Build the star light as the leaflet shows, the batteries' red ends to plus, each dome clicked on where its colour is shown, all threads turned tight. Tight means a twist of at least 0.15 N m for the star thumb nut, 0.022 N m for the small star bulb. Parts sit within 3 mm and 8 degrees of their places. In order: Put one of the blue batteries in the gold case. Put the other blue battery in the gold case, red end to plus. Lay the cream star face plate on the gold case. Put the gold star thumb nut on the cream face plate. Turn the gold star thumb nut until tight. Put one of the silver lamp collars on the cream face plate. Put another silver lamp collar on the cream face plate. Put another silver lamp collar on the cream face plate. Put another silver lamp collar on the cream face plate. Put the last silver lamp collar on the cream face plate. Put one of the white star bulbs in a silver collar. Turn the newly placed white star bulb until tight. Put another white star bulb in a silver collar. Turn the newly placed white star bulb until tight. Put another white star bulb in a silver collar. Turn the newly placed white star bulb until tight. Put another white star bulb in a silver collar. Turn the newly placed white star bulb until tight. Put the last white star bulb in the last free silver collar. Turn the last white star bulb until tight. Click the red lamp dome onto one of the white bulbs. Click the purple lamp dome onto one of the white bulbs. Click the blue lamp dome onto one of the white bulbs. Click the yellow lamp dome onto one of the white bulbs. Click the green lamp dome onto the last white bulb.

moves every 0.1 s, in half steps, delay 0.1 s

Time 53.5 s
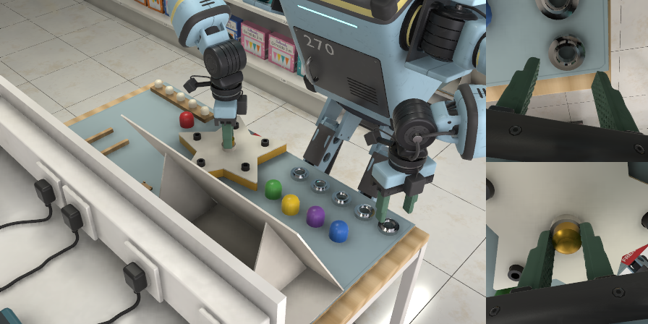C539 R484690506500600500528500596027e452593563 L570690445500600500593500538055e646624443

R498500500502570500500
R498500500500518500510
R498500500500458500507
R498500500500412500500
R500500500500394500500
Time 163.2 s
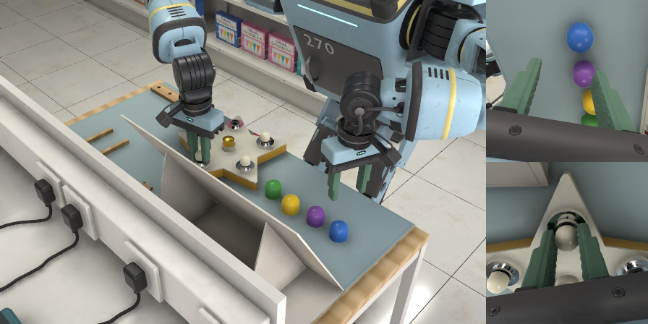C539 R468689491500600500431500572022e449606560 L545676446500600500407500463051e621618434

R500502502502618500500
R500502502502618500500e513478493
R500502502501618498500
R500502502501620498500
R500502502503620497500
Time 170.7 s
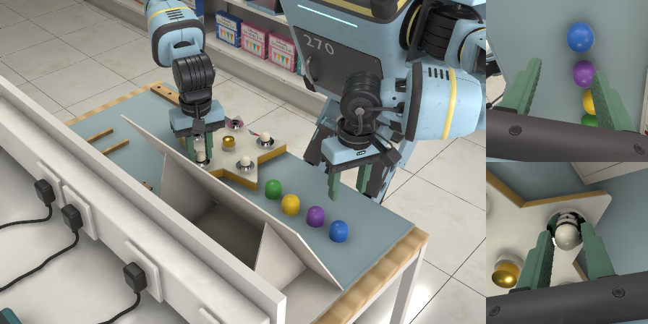C539 R469689491500600500416500446029e446612561 L545676446500600500407500463051e621619434

R500500500499390502500
R500500500498390500500
R500500500500390500500
R500502500500390500500e499506502
R500500498498390500500
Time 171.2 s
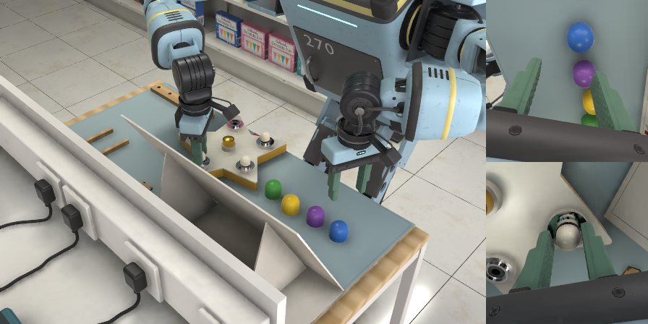C539 R469689491500600501492501400029e446615562 L545676446500600500407500463051e621619434

R500500500498390500500
R500502500499390502500
R500500500499396502488
R500500500500436500500e500500500
R498500500502476500500
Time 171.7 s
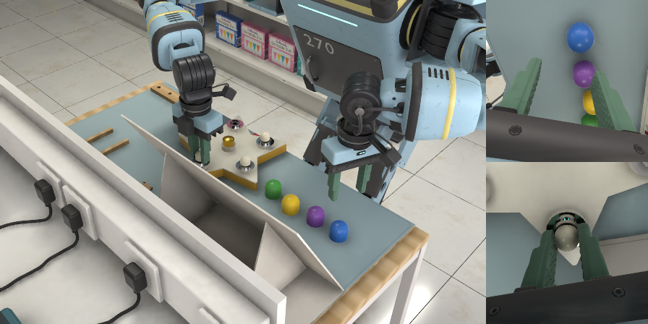C539 R469689491500600500579500439022e445617562 L545677446500600500407500463051e621618434

R500500500500496500500
hold
hold
R498500500500546500500
R498500500502592500500
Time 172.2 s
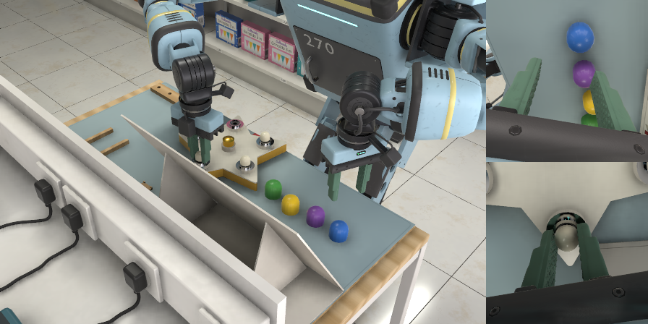C539 R469689491500600500572500431022e445617562 L545676446500600500407500463051e621618434

R498500500502608500500
R500500502500608500500e502488500
R500500502500610500500
R500500500501610498500
R500500500501610498500e503488497
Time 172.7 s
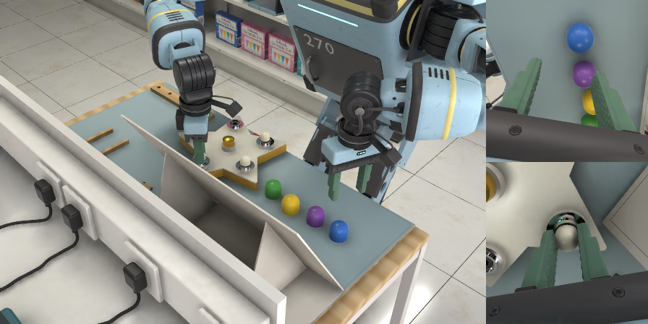C539 R469689491500600500489500401022e446615562 L545676446500600500407500463051e621618434

R500500502502610500500
R500500502502608500500
R500500502502608500500
R500500502501610498500e505488495
R500500502501610498500
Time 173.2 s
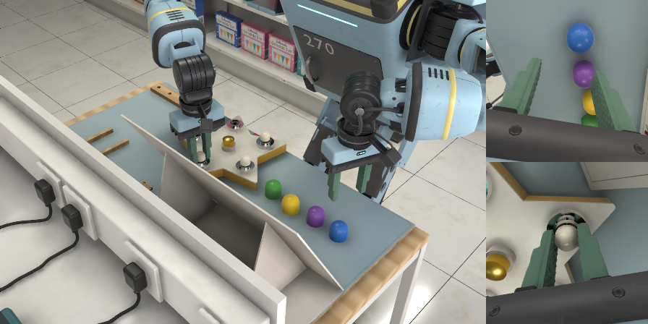C539 R469689491500600500410500457022e446613561 L545676446500600500407500463051e621618434

R500500502502610500500
R500500502502608500500e508484492
R500500502501608498500
R500500502501610498500
R500500502501610498500
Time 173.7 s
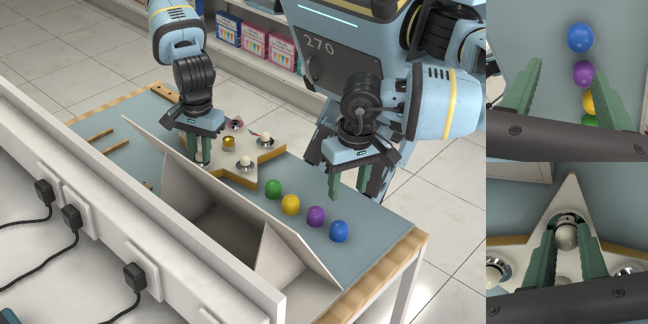C539 R468690491500600500416500554022e448608561 L545676446500600500407500463051e621619434

R500500500502608500500e509482494
R500500500502608500500
R500500502501608498500
R500500502501610498500e511478495
R498502500502604500500
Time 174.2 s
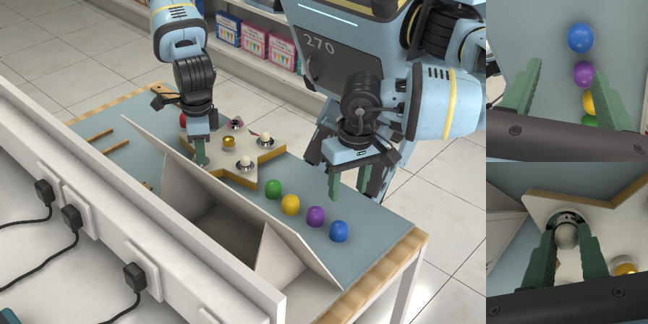C539 R469690491501600500501500600023e450605559 L545677446500600500407500463051e621618434

R498502500500566500500
R499500502500524500500
R499500502
hold
R499500502500502502510
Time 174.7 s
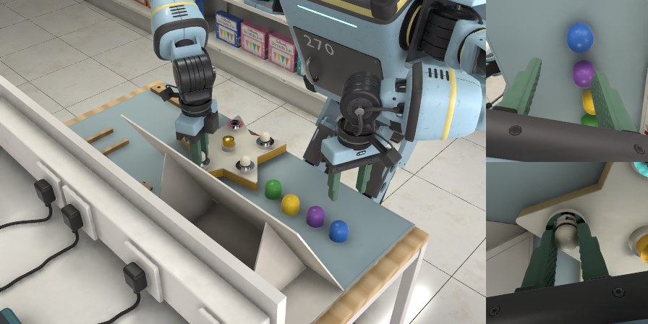C539 R469690491500600500540500592022e451601559 L545676446500600500407500463051e621619434

R499500502500502502507
R499500502502500500500
hold
hold
R501500498
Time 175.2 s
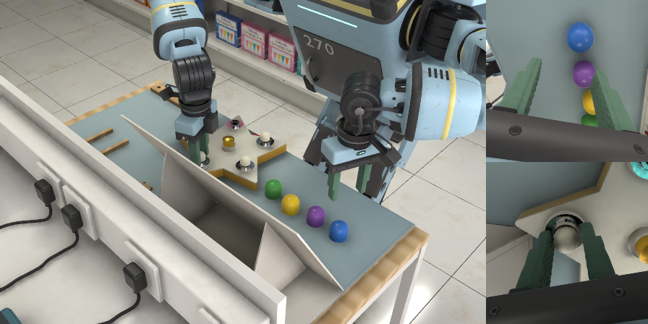C539 R468690492500600501540499592029e451601559 L545676446500600500407500463051e621619434

hold
hold
hold
R500486500500492500500
R497470507498482500500
R494462534498454500500
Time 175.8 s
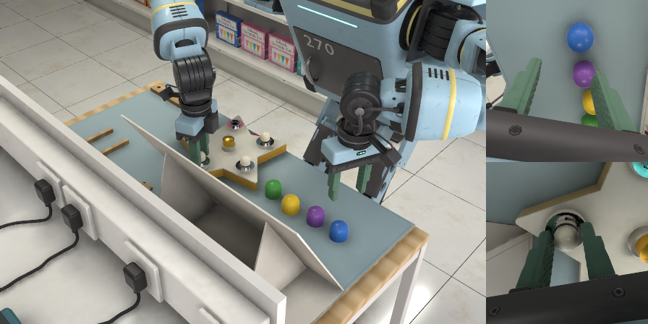C539 R468688491500600500536500593029e451600560 L545677446500600500407500463051e621619434

R491468566500424500503
R486482590500406500500
R485498602500396500500
R484506606500394500500e461504595
R484508606499394502500e469502597
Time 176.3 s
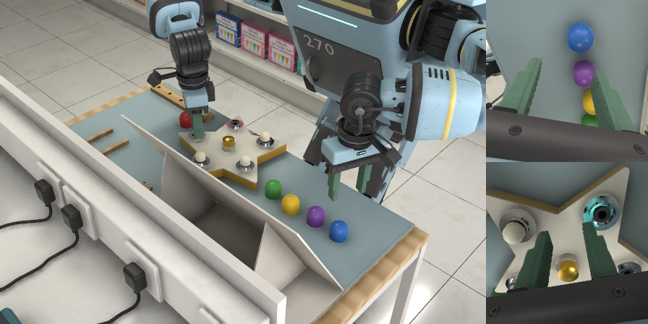C539 R466683509500600500470500595032e443598577 L545676446500600500407500463051e621619434

R484510606499394502500
R484512608500394500503
R484508606502394500500
R483510605502396501500e489538613
R484510600500400502500e498542617
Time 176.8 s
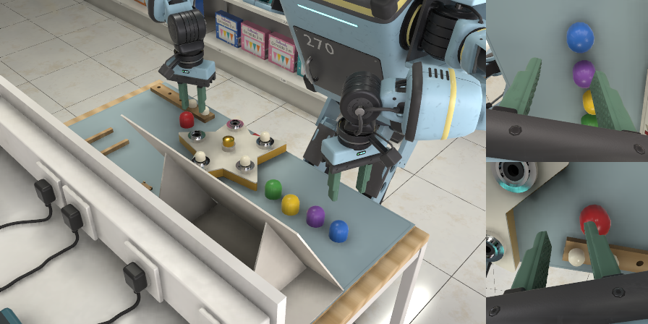C539 R461685541500600500402500518035e435605612 L545676446500600500407500463051e621618434

R486508591500410500500
R491504566500434500500
R495504540500458500500e508530554
R496504519502478501500e502522526
hold
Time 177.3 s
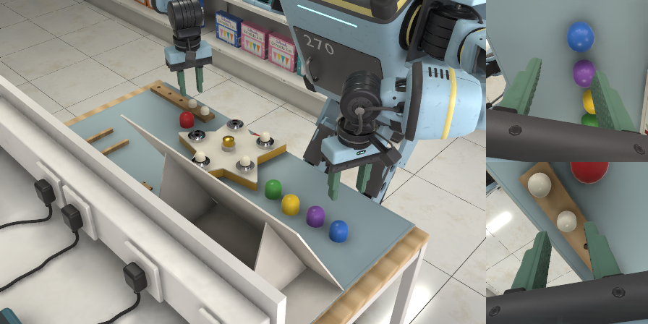C539 R459687559500600499410500457035e438614631 L545676446500600500407500463051e621619434

hold
hold
R503508493
R504518489
R502534491
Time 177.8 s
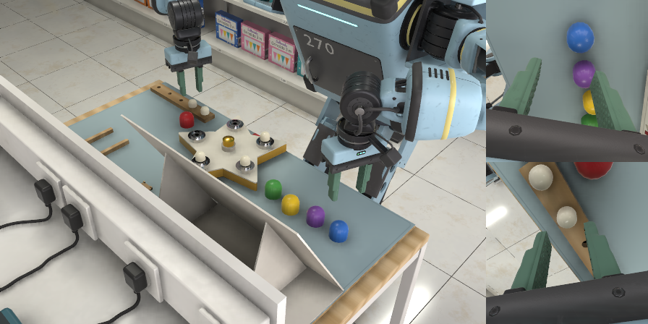C539 R459688559500600500411500455035e437614629 L545676446500600500407500463051e621619434

R501544496
R500538500
R500524500
R500510500
hold
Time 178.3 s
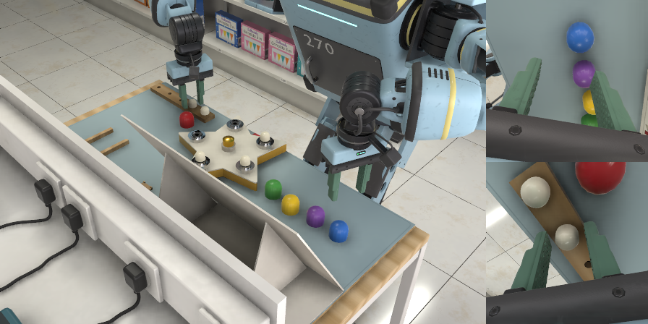C539 R459697558500600501411500455035e436617627 L545676446500600500407500463051e621619434

hold
R500500500500500498483
hold
hold
hold
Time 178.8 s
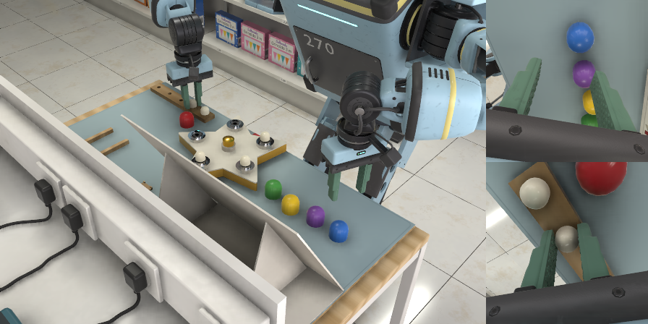C539 R459697558500600500411501455022e436617627 L545676446500600500407500463051e621619434

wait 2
R500486500500494500500
R502470500500482500500
R505456495500448502500e504474499
R511452487500412502500e501472485
R523458476500392500500e497476470
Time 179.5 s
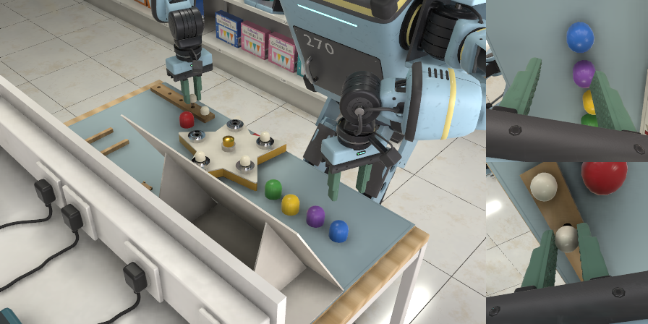C539 R460690557500600500426500433022e436613627 L545676446500600500407500463051e621618434

R534468468500386500500e494476456
R538478462500386500500e493478444
R542482459500384500500e495480435
R543488457500384500500e495480435
R543492457498384499500e500482436
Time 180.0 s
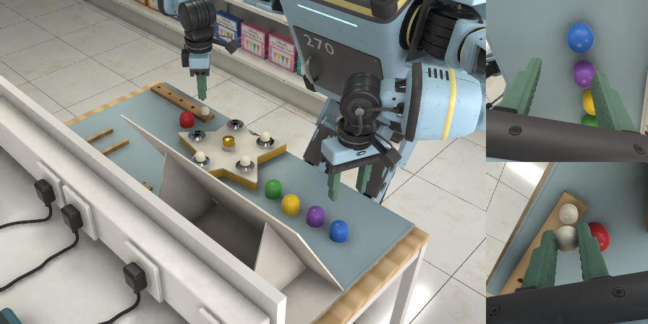C539 R468683549500600501513501401022e435608615 L545677446500600500407500463051e621619434

R543492457500384498500
R542492459500384500500
R542494459498384500500e506494437
R541496458498386500500e509494434
R542496459498388500500e512498436
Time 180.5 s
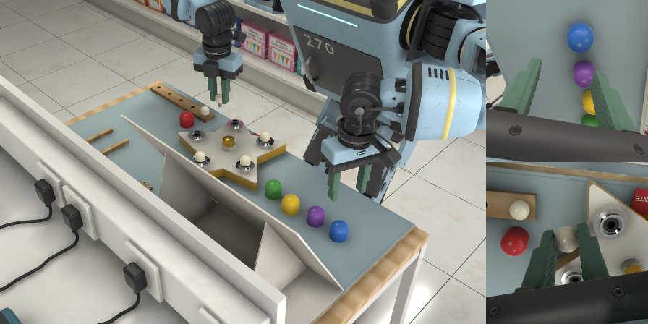C539 R481681536500600500597500475022e436605593 L545676446500600500407500463051e621618434

R538502462500396500500e511506440
R525508476500424500500e507510459
R513510487498452500500e502510481
R505508497498476499500e503502493
R500504500500492500500
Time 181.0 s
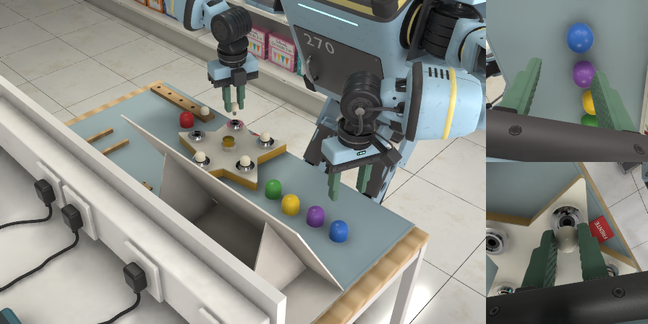C539 R488682529500600500590500543022e438606584 L545676446500600500407500463051e621618434

hold
hold
R500516498
R499532494
R499534496
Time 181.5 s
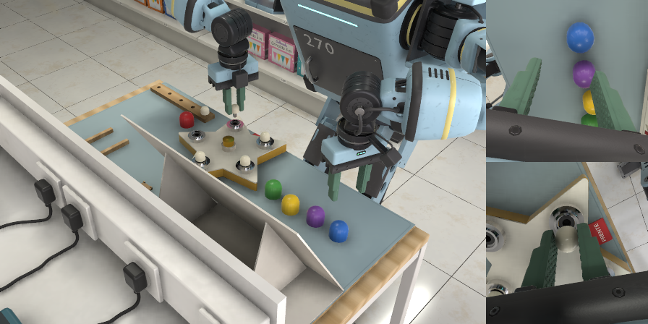C539 R488683529500600500588500547022e438607583 L545676446500600500407500463051e621618434

R500526498
R500514500
hold
hold
R500504500500548498500
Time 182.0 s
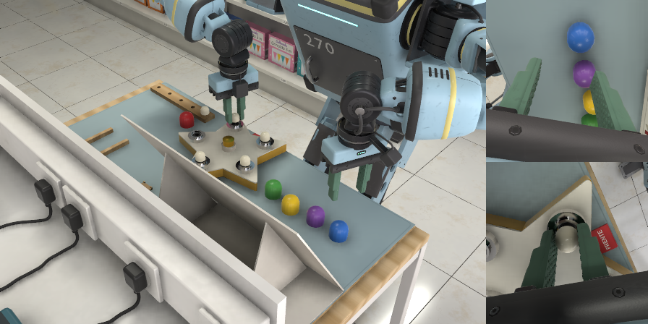C539 R488688528500600500588500547022e438610581 L545676446500600500407500463051e621618434

R500504500501596498500e499500502
R500504500502614500500
R500504498502618500500
R500504498502618500500e500500498
R498504499502618500500
